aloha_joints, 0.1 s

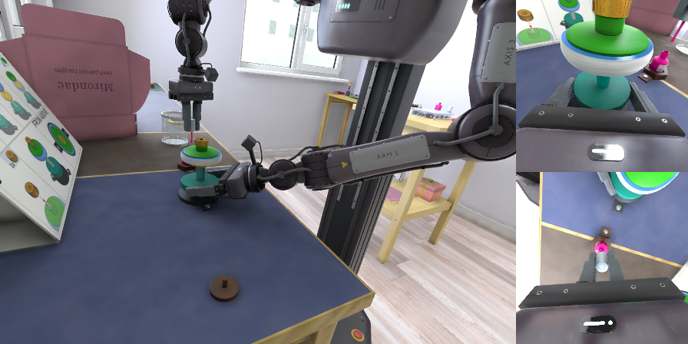R joints 91 62 -117 112 -64 -7 -143, 397 -272 976, 0 4 -100, 98 19 0, 18. L joints 12 18 -68 77 10 2 -158, 442 -126 877, 60 -74 -31, -78 -63 0, 90. Torso joints 886. Base. Camera 720 385 1173, -61 -68 -40, -77 62 12
[0.206, 0.308, -1.187, 1.342, 0.175, 0.043, -2.752, 0.82, 1.592, 1.076, -2.045, 1.956, -1.114, -0.130, -2.492, 0.17, 0.886, 0.000, 0.000, 0.000]

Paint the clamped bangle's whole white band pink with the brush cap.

[0.208, 0.306, -1.187, 1.341, 0.172, 0.043, -2.749, 0.76, 1.600, 1.014, -2.037, 1.963, -1.077, -0.061, -2.425, 0.11, 0.885, 0.000, 0.000, 0.000]
